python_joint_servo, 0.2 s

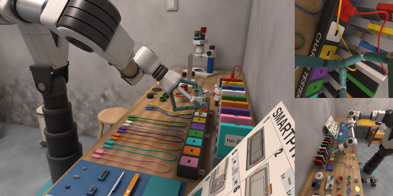R joints 86 25 -124 116 15 -77 128, 632 -2 71, 77 3 -63, 63 -17 76, 0, tips 0 -5 164, 6 1 168, -8 2 167. Torso joints 377. Base. Camera 611 -766 409, -23 90 -36, 97 25 -1
arm.servo_j([1.506, 0.444, -2.164, 2.032, 0.262, -1.336, 2.231])
arm.gripper.move(0.000)
arm.move_thumb(0.000, -0.005, 0.164)
arm.move_index(0.006, 0.001, 0.168)
arm.move_middle(-0.008, 0.002, 0.167)
torso.move(0.377)
base.move(0.000, 0.000, 0.000)

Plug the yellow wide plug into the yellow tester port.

arm.servo_j([1.486, 0.423, -2.164, 2.009, 0.262, -1.357, 2.242])
arm.move_thumb(0.000, -0.001, 0.162)
arm.move_index(-0.007, -0.004, 0.160)
arm.move_middle(0.003, -0.002, 0.160)
